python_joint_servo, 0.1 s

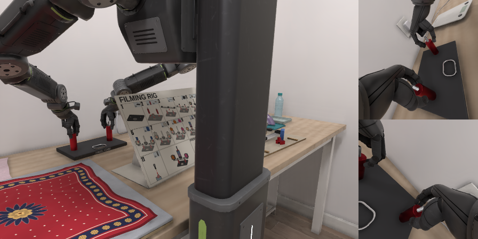R joints 62 27 -95 76 30 -48 72, 595 -106 82, 0 0 -100, 100 6 0, 29, tips 10 18 104, 20 60 105, 5 60 105, -8 33 48, -18 33 44. L joints 62 25 -93 67 71 -31 1, 585 64 82, -2 2 -100, -69 73 3, 28, tips 14 -20 104, 20 -60 105, 5 -61 106, -8 -34 49, -18 -34 44. Torso joints 842. Base. Camera -361 460 356, 66 -72 -22, -74 -67 1
right.servo_j([1.074, 0.472, -1.658, 1.323, 0.523, -0.846, 1.256])
right.gripper.move(0.029)
right.move_thumb(0.010, 0.018, 0.104)
right.move_index(0.020, 0.060, 0.105)
right.move_middle(0.005, 0.060, 0.105)
right.move_ring(-0.008, 0.033, 0.048)
right.move_little(-0.018, 0.033, 0.044)
left.servo_j([1.085, 0.434, -1.628, 1.170, 1.231, -0.546, 0.012])
left.gripper.move(0.028)
left.move_thumb(0.014, -0.020, 0.104)
left.move_index(0.020, -0.060, 0.105)
left.move_middle(0.005, -0.061, 0.106)
left.move_ring(-0.008, -0.034, 0.049)
left.move_little(-0.018, -0.034, 0.044)
torso.move(0.842)
base.move(0.000, 0.000, 0.000)

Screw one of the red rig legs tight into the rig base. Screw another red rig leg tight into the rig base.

right.servo_j([1.176, 0.513, -1.809, 1.272, 0.865, -0.506, 0.736])
right.gripper.move(0.030)
right.move_thumb(0.011, 0.018, 0.104)
right.move_middle(0.005, 0.061, 0.105)
right.move_ring(-0.008, 0.033, 0.051)
right.move_little(-0.018, 0.032, 0.046)
left.servo_j([0.980, 0.433, -1.492, 1.298, 0.634, -0.750, 0.773])
left.move_middle(0.005, -0.062, 0.106)
left.move_little(-0.017, -0.034, 0.044)
